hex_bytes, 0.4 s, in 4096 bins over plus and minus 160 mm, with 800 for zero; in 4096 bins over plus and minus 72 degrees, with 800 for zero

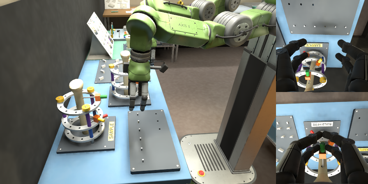R 46 393 864, -3 100 0, 7 0 -100, 0, tips 18 -5 146, 18 8 146, -18 14 147, -18 -11 147. L -7 379 539, -9 100 -1, 8 0 -100, 69, tips 18 43 146, 18 -43 147, -18 -43 147, -18 43 146. Base. Camera 564, 0 54 84, 100 0 0

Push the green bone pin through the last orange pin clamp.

7DA8027FD800800800FFF800800800800800800800800800800800800800800800800800800736800800800800800800800800800800800800800800800
